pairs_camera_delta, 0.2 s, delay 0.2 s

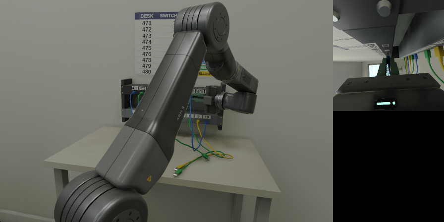R 117 -63 890, -75 -16 64, -2 97 22, 10. Base. Camera 1144, 3 -98 -22

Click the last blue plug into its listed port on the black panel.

position x=+1 y=-2 z=+9 rotation rx=-0.1 ry=+0.2 rz=+0.1 grip=-10 | base forward=+0 left=+0 turn_left=+0.0
